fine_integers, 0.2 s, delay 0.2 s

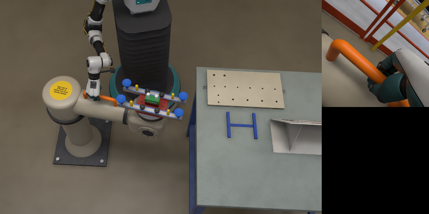R 403 -343 784, -1 0 -100, 95 -30 0, 0, tips 17 44 122, 22 53 125, 5 39 118, -10 43 55, -22 42 51. Base. Camera 1437 -248 2524, -46 12 -88, 22 98 2
40338,-34277,78431,-25335,-18559,95,0,1748,4359,12187,2216,5267,12529,500,3880,11820,-1046,4322,5549,-2207,4191,5078,0,0,0

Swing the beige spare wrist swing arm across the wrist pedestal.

40930,-34457,78674,-25423,-18425,84,0,1948,7259,10587,1816,3167,11429,500,3480,11520,-1062,4304,5563,-2142,4136,5144,-1,1,0
